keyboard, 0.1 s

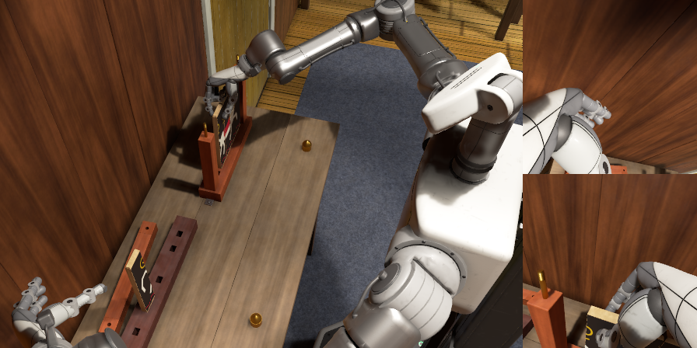R -121 1053 1078, -16 90 -40, -96 -4 29, 11, tips 15 31 134, 17 68 135, 7 48 69, -11 46 63. L -326 817 418, 25 40 88, 95 -29 -13, 104, tips 9 10 133, 25 -112 135, 7 -113 135, -11 -113 131. Base. Camera 1305, 0 78 63, 100 0 0

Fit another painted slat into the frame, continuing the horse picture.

R> z9 middle 0 0 -1 ring 0 0 2
